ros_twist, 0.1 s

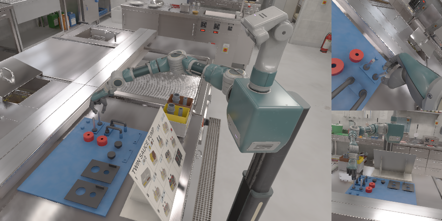R 666 -438 108, 0 1 -100, 100 -7 0, 20, tips 15 29 124, 23 64 126, 6 65 126, -10 40 66, -21 39 59. Base. Camera 471 681 892, -13 -82 -57, -99 10 8

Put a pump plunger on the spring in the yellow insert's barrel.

twist: {linear: {x: -0.002, y: 0.001, z: -0.041}, angular: {x: 0.00, y: 0.00, z: 0.00}}
gripper: {position: 0.020}
thumb: {thumb_x: 0.000, thumb_y: 0.000, thumb_z: 0.000}
index: {index_x: 0.000, index_y: 0.000, index_z: 0.000}
middle: {middle_x: 0.000, middle_y: 0.000, middle_z: 0.000}
ring: {ring_x: 0.000, ring_y: 0.000, ring_z: 0.000}
little: {little_x: 0.000, little_y: 0.000, little_z: 0.000}
cmd_vel: {linear: {x: 0.000, y: 0.000}, angular: {z: 0.00}}
